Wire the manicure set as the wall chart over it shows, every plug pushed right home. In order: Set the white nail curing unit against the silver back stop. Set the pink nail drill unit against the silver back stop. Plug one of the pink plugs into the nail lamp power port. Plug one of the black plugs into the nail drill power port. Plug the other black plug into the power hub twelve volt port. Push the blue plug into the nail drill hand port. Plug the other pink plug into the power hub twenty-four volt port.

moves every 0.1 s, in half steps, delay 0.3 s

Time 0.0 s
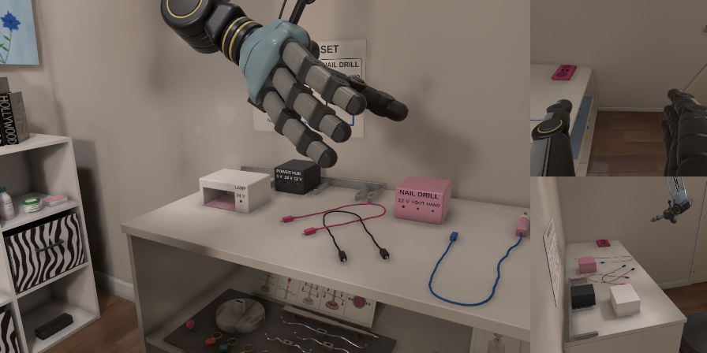C515 R526518372573546449444498417152t500408676i530590678m500590678r470590678e491378445

hold
B505500500
B519500500
B534500500
B543500500
B542500500
B532500500
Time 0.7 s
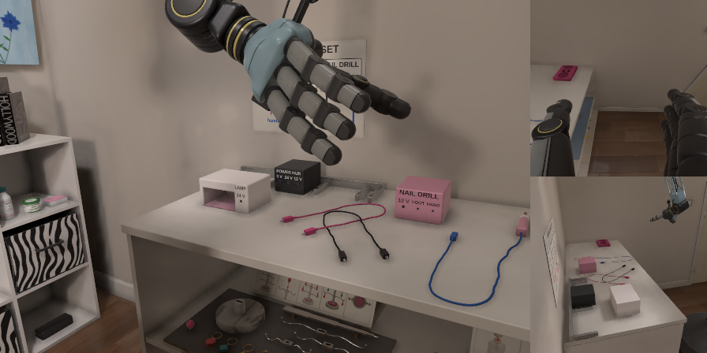C515 R530518376573546450444498417152t500408676i530590678m500590678r470590678e496378451

B516500500
hold
hold
hold
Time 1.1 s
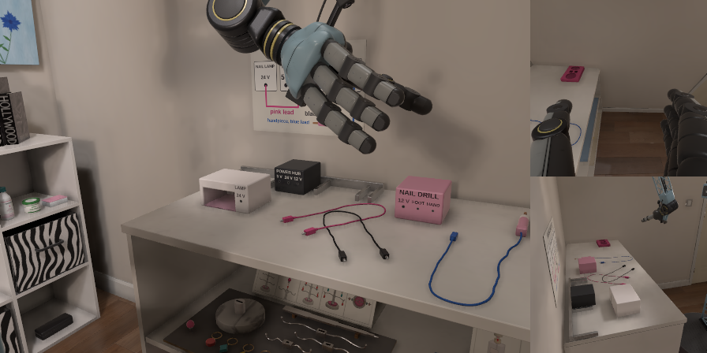C515 R540518387573546449444497417152t500408676i530590678m500590678r470590678e505378460

hold
hold
hold
R493498517
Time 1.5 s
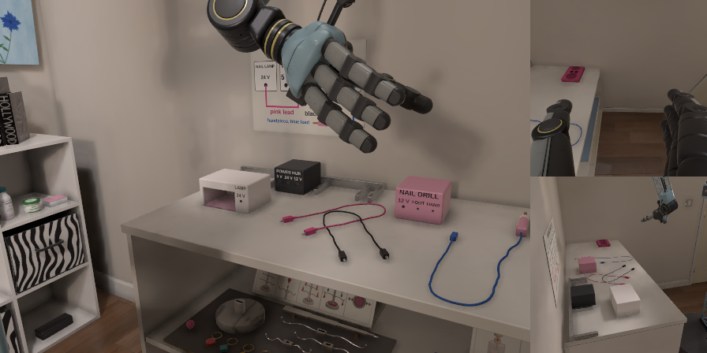C515 R539518387573546449444497417152t500408676i530590678m500590678r470590678e505378460

R484496542500504500500
R474492572502514500500
R466488591506524501500e439452541
R466490593508532502500e452442517
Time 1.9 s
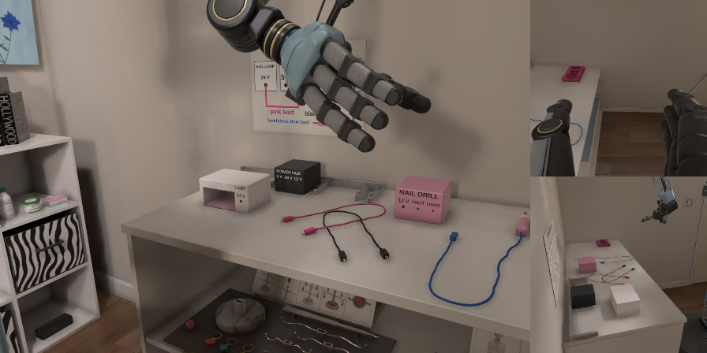C515 R537517392572547448442498418152t500408676i530590678m500590678r470590678e503377463

R469492586510538502500e485446475
R474492581510542502500e516454440
R476492581512548502500e535466423
R473490584512554502500e539480426
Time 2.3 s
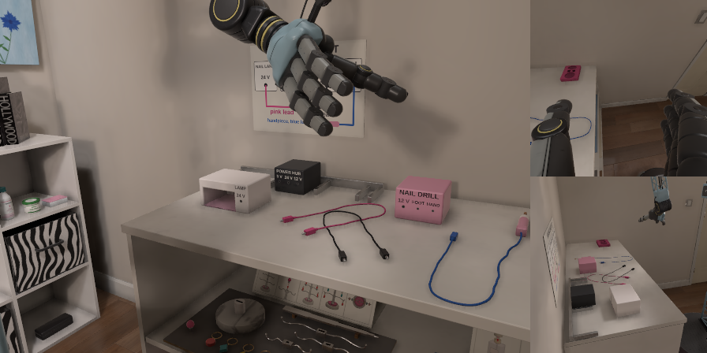C515 R530515410558550436425502434152t500408676i530590678m500590678r470590678e494367466

R470490590514558503500e529490447
R467492595513562505500
R466492599515564505500
R466492603515566505500
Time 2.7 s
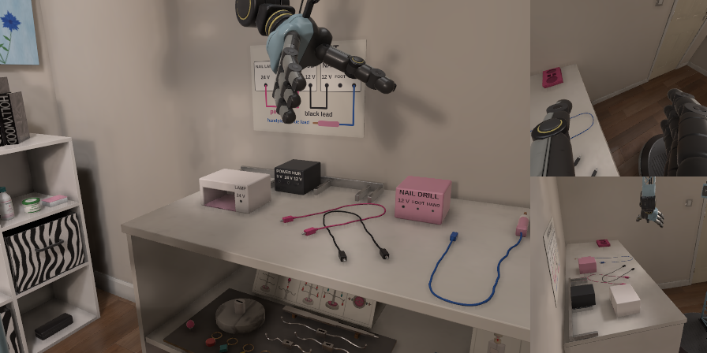C515 R523513428530557424406505467152t500407676i530590678m500590678r470590678e500362453

R466492601516568503500
R466492601516568503500e527522475
R466494601516568503500
R466494599515568505500
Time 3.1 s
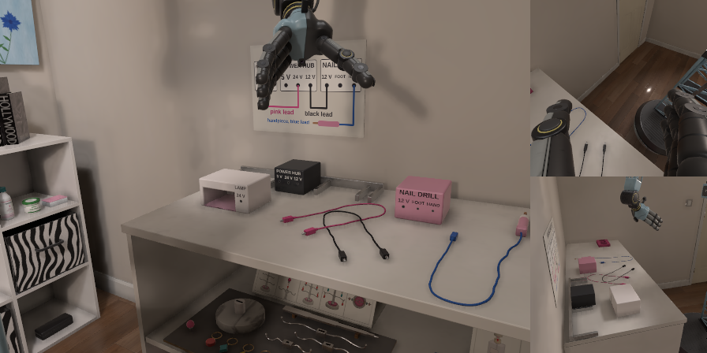C515 R516512446498565424400505507152t500407676i530590678m500590678r470590678e503363450

R464496599514568501500
R464496601511568494500
R462496601506568489500
R460496600505568487500
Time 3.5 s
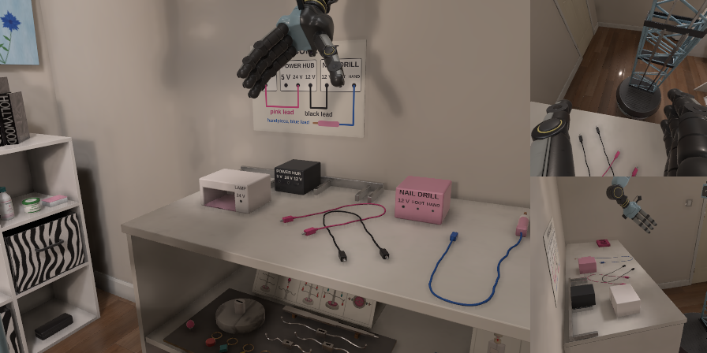C515 R507511470462573443418501557152t500407676i530590678m500590678r470590678e507367446

R460498598505568485500
R460498598505568485500
R459498598505568485500
R459498598505568487500
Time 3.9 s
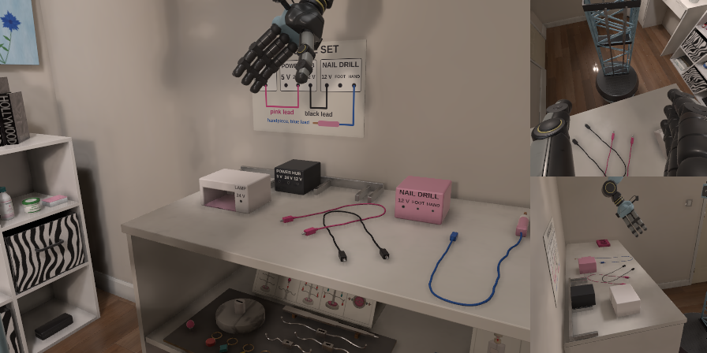C515 R499510492448579467453506588152t500407676i530590678m500590678r470590678e506366447

R459500598505568485500
R459500598505568485500
R456502599505568485500
R455502603505566485500
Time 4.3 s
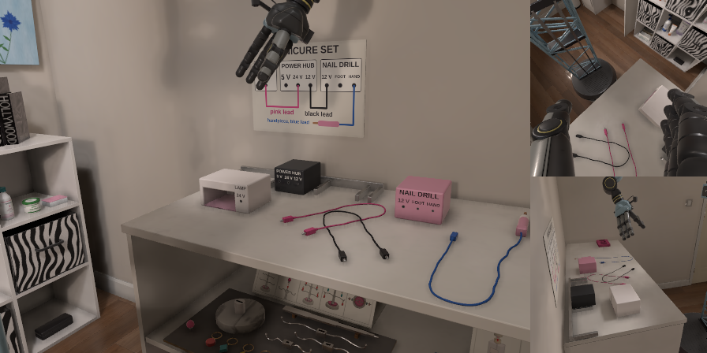C515 R491510510447584490493507600152t500407676i530590678m500590678r470590678e502361449

R455504605505560487500
R455504607504548489500
R459502598504532491500
R466502581503518494500
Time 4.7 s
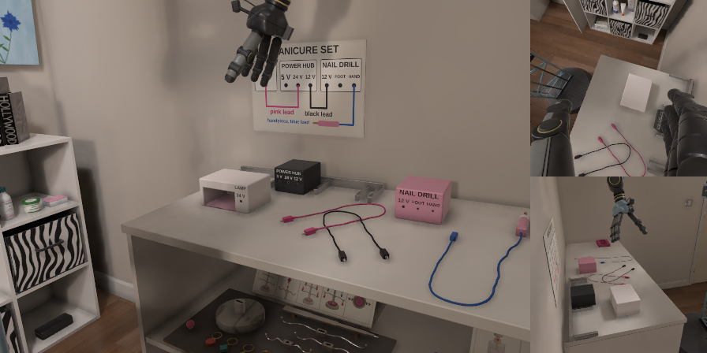C515 R481511535459590516542503591152t500407676i530590678m500590678r470590678e494356456

R476502559
R487502536
R494502519
R497500507
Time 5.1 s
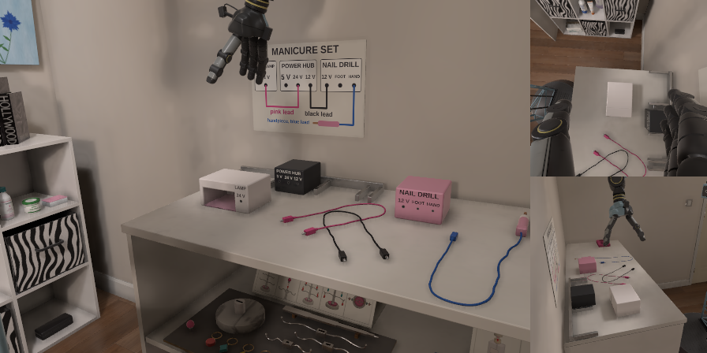C515 R475511551464591521552501585152t500407676i530590678m500590678r470590678e486356466

hold
hold
hold
hold
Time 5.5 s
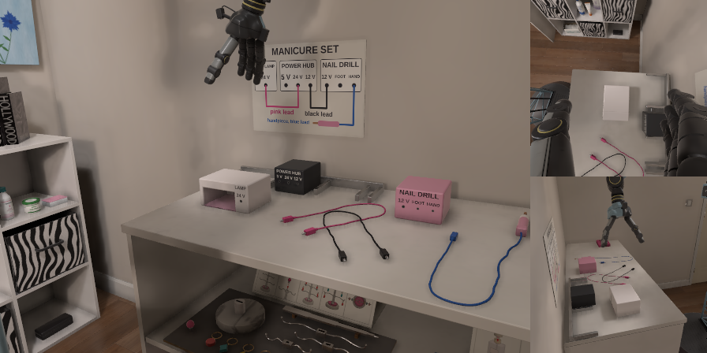C515 R474511552464591522552500585152t500407676i530590678m500590678r470590678e486357467

R500502498
R500510498e502510498
R500520500e502520498
R500530500e500532498
R502538500e500540498
R500548498e502548500
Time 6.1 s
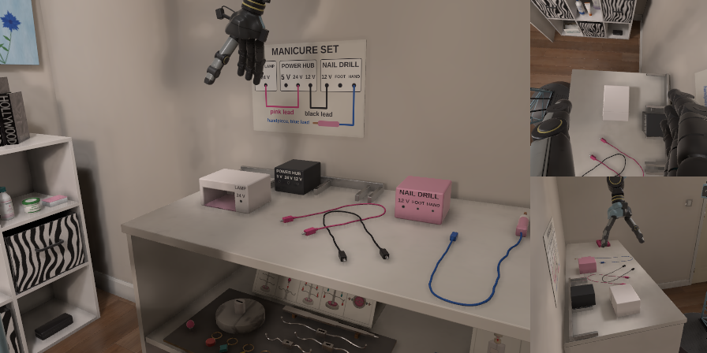C515 R474513552464591522552500585152t500407676i530590678m500590678r470590678e486359467

R500556500e504552503
R500556500e504552503
R500548500e502546500
R500542500e500542500
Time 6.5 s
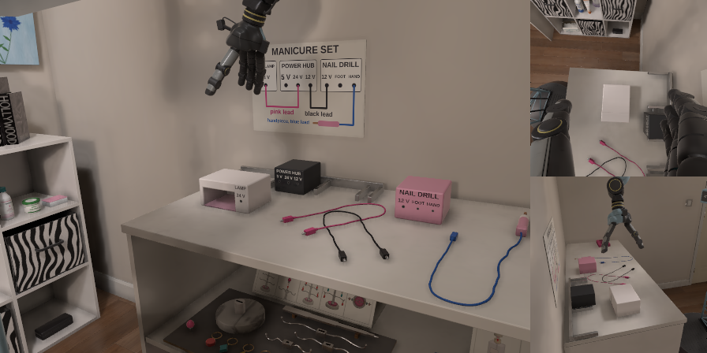C515 R474521552464591522552500585152t500407676i530590678m500590678r470590678e486369467

R500540498e498540500
R500542500e498542500
R500544500e500544500
R500542500e500542500
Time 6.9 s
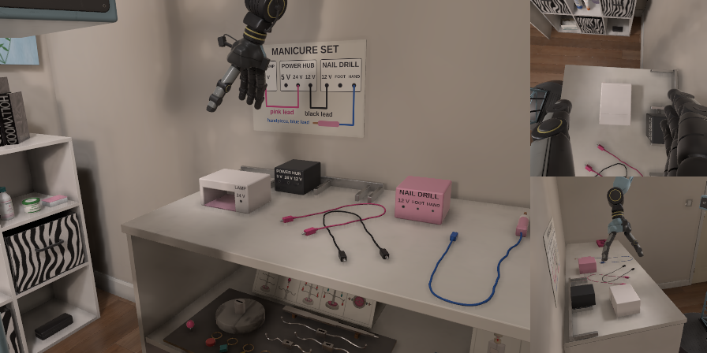C515 R474533552464591522552500585152t500407676i530590678m500590678r470590678e487378468

R500542498e500542500
R500540500e500540498
R500544500e500542500
R500540500e500540500
